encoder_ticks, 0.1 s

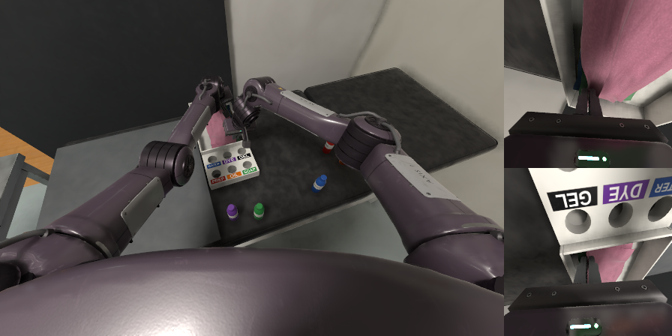R joints 72 4 -79 56 -62 -23 112, 624 75 54, 31 25 -92, -34 93 14, 3. L joints 59 -7 -4 26 7 -53 24, 804 145 53, 53 0 -85, -33 92 -21, 3. Torso joints 620. Base. Camera 126 1 618, 52 1 -85, 1 -100 0
2864,2093,1147,2687,1345,1782,3323,3,2715,1967,2002,2345,2132,1450,2322,3,620,0,0,2048

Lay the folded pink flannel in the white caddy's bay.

2864,2094,1148,2688,1344,1782,3323,7,2718,1967,2003,2340,2131,1451,2323,7,620,0,0,2048
